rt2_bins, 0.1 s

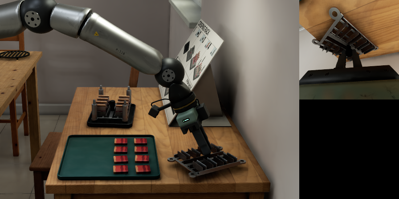R 820 -209 54, 45 -12 -88, 26 97 0, 17. Base. Camera 600 -1338 564, 6 95 -31, 100 -5 2

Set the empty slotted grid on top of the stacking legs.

0 120 140 136 128 128 140 255 128 128 128
